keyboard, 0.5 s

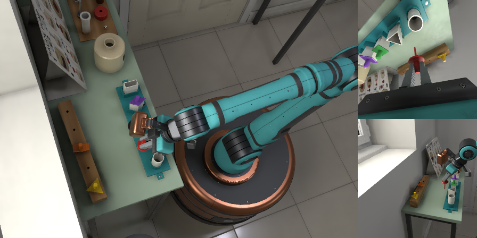R 88 1226 419, -52 86 0, 0 0 -100, 14. Camera 1401, 15 91 38, 99 -16 0

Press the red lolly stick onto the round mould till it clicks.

> d42 f9 s14 q1 x7
